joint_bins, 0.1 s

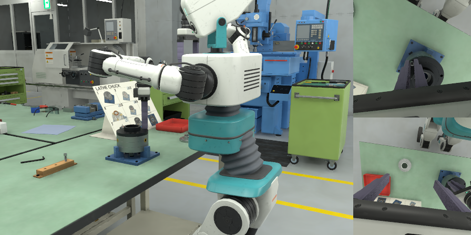R joints 144 55 -101 107 -49 112 -122, 325 -260 1172, 0 0 -100, 0 100 0, 128. L joints 101 14 -95 100 -80 86 -60, 394 0 932, 1 0 -100, -56 83 0, 12. Torso joints 323. Base. Camera -457 1191 1256, 49 -85 -20, -86 -50 0

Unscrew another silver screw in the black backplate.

128 128 128 128 128 128 128 255 130 128 126 128 130 126 173 0 128 128 128 128
